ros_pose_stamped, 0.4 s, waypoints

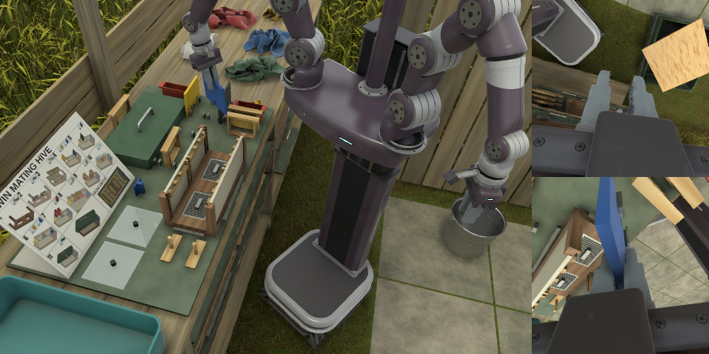R 195 -466 268, -4 26 -96, -99 15 8, 13. L 138 437 335, -1 1 -100, 78 63 0, 24. Base. Camera 969 544 1151, -49 -47 -73, -71 70 3
right_pose: {position: {x: 0.1952, y: -0.4662, z: 0.2681}, orientation: {x: -0.642, y: 0.755, z: 0.114, w: 0.070}}
right_gripper: {position: 0.0128}
left_pose: {position: {x: 0.1383, y: 0.4367, z: 0.3348}, orientation: {x: -0.431, y: -0.902, z: -0.003, w: 0.005}}
left_gripper: {position: 0.0240}
base: {forward: 0.0000, left: 0.0000, turn_left: 0.000}

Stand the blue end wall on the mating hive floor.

right_pose: {position: {x: 0.2481, y: -0.3757, z: 0.2742}, orientation: {x: -0.813, y: 0.562, z: 0.148, w: 0.025}}
right_gripper: {position: 0.0000}
left_pose: {position: {x: 0.1385, y: 0.4373, z: 0.3346}, orientation: {x: -0.431, y: -0.902, z: -0.002, w: 0.005}}
base: {forward: -0.0001, left: -0.0001, turn_left: 0.000}
